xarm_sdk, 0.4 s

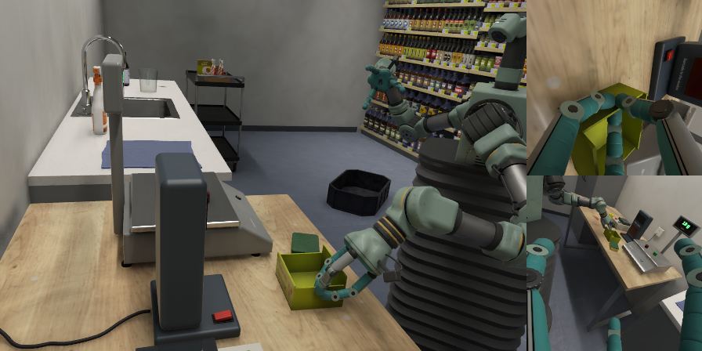R 408 -111 330, -19 96 -19, 98 18 -7, 142, tips 0 -82 147, 71 41 147, -71 41 147. L 253 743 46, 53 47 -71, 13 78 61, 2, tips 0 9 146, 7 -3 146, -9 -5 147. Camera 64 1412 513, 42 -84 -34, -88 -48 8
right.set_servo_cartesian([408.3, -111.2, 330.3, -160.9, -78.2, 81.4])
right.set_gripper_position(850)
right.move_thumb(0.0, -81.8, 146.7)
right.move_index(70.7, 40.8, 146.7)
right.move_middle(-70.7, 40.8, 146.8)
left.set_servo_cartesian([253.2, 743.0, 46.1, 139.2, 20.6, 153.9])
left.set_gripper_position(11)
left.move_thumb(0.0, 9.3, 146.0)
left.move_index(6.9, -2.7, 146.4)
left.move_middle(-8.9, -4.8, 147.0)

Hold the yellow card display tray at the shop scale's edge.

right.set_servo_cartesian([408.2, -111.3, 330.4, -161.1, -78.2, 81.6])
left.set_servo_cartesian([292.7, 756.2, 77.1, 139.8, 22.1, 155.6])
left.set_gripper_position(0)
left.move_thumb(0.0, -0.3, 140.8)
left.move_index(-6.0, 2.9, 138.3)
left.move_middle(6.5, 3.8, 137.6)
